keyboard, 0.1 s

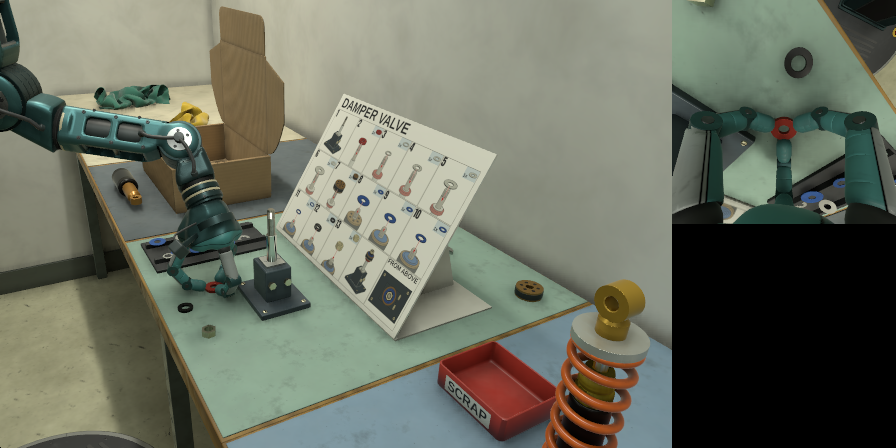R -188 503 809, 0 100 0, -67 0 74, 25, tips 0 -21 136, 18 10 136, -18 10 136. Base. Camera 501, 1 42 91, 100 -3 0

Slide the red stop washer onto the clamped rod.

> r4 x16
